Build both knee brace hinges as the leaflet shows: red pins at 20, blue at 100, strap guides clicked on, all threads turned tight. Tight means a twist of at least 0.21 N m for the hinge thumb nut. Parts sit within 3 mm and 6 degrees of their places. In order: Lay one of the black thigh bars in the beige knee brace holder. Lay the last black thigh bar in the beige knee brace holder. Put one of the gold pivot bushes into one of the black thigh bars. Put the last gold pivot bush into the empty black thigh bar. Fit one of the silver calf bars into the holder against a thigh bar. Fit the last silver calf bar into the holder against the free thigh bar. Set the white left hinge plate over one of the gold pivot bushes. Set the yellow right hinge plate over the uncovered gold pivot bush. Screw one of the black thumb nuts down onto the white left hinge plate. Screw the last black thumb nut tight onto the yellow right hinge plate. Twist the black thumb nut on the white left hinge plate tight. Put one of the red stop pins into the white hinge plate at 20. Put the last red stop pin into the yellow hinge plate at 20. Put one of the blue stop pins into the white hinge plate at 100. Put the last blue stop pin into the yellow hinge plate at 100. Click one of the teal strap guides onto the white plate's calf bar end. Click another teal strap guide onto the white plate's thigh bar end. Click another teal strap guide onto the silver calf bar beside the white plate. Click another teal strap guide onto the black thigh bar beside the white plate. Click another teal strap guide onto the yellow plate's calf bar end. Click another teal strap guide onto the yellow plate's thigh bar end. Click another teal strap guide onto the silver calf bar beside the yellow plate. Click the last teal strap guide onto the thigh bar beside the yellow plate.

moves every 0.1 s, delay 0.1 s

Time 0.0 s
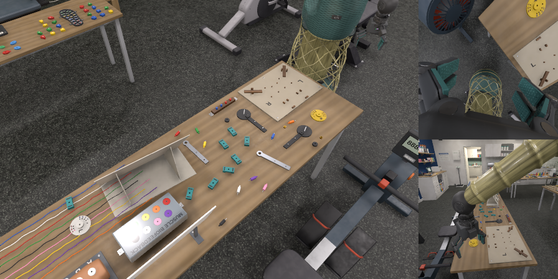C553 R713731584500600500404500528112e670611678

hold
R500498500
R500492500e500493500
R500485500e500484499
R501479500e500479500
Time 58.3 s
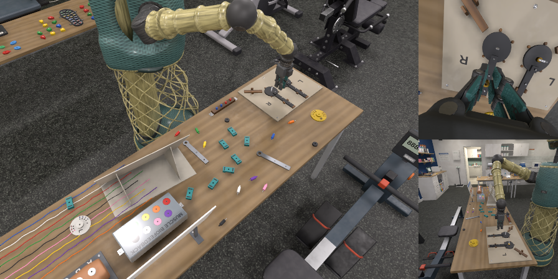C553 R601781564501600499578500563012e531643507

R484509525501498501500
R491516515
R496518507
R499514502
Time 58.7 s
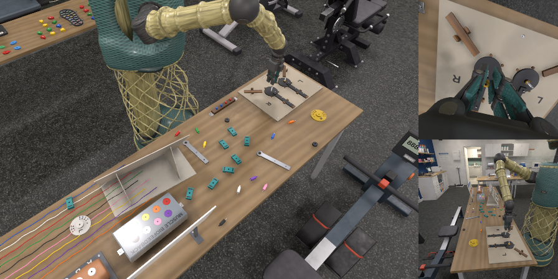C553 R594784576500600500576500565012e535642515

R500507500
R500502500
hold
hold
R500500499
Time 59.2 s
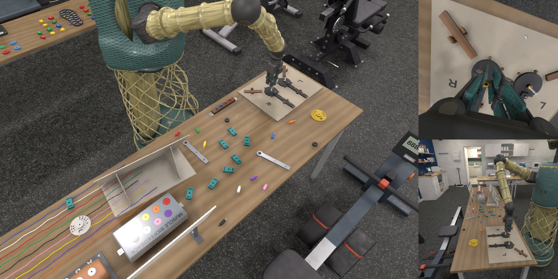C553 R594788576500600500576500565012e536644516

hold
hold
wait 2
R499503500
R499505499
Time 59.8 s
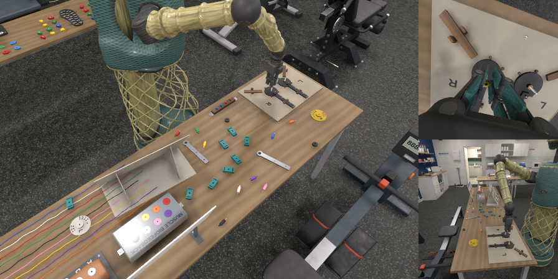C553 R594788576500600500576500565012e536644516

R500506499
R501506500
R500507501
R500512501
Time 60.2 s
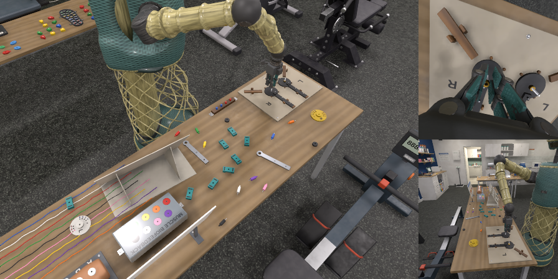C553 R594790576500600500576500565012e537645516

R500518500e505513499
R500523501e507518499
R501515501
R500508500
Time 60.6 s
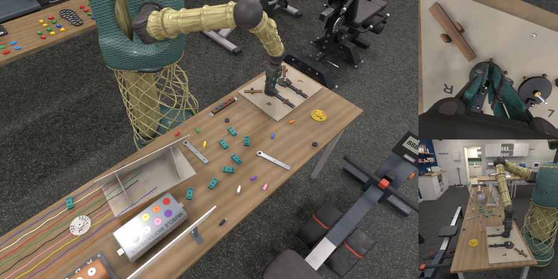C553 R594797576500600500576500565012e539649517

R499504500
hold
R500501500
hold
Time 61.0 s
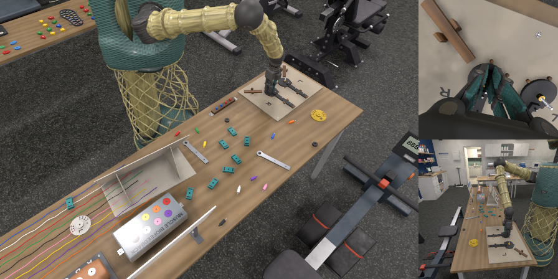C553 R594799576500600500576500565012e540651517

R500500500500500500510
R500500500
hold
hold
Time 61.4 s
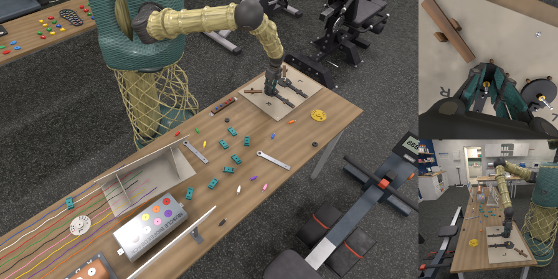C553 R594799576500600500576500565022e540651517

hold
hold
R500495500
R500487500
R500474500
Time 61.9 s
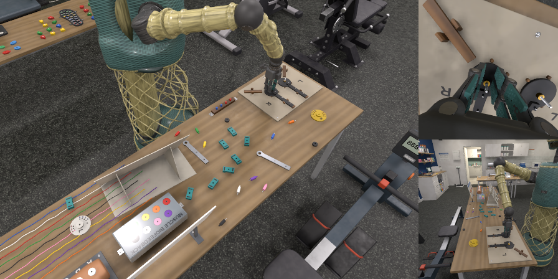C553 R594797576500600500576500565022e540650517

R499465499500501500524
R499465493500505500500e485479488
R499472486500510500500e484482485
R498483474500517500500e485486484
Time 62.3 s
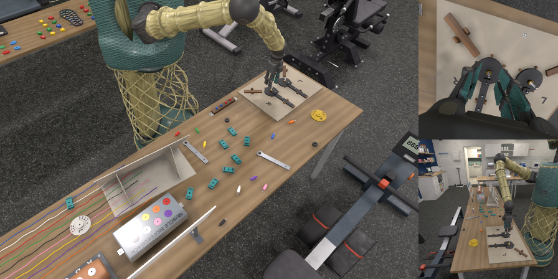C553 R593784574501600500579500561046e534641514

R497492464500523501500e485489483
R496497456500529501500e484490482
R495500450500533500500e483491481
R496500447500535500500e483491481
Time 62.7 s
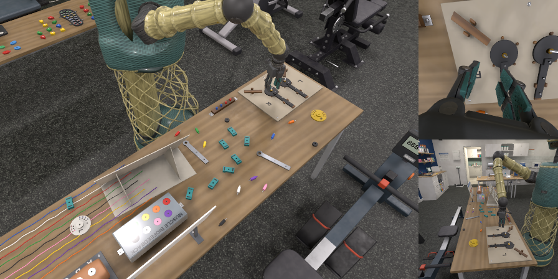C553 R591780557500600500596500527046e527636506

R496500447499535500500e483492482
R496499447499535500500e484492484
R495500448500535500500e484493485
R495499448500534500500e485493486
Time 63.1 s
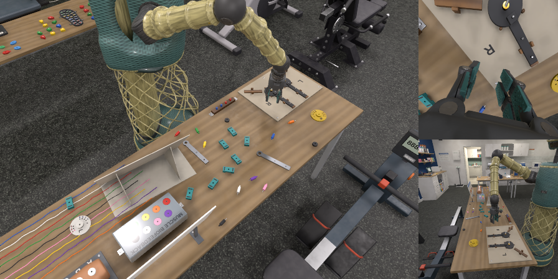C553 R589780533500600500596500473046e519632498

R495500447499534501500e486495487
R496499447499535501500e487496488
R496500448499535500500e488497488
R495500448499535500500e489498489
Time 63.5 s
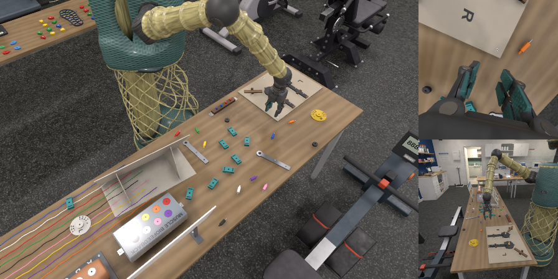C553 R587780510500600500569500428046e512630491

R496499447500535500500e490499490
R496499447500534500500e490500490
R496499447499534500500e492501491
R495500448499535500500
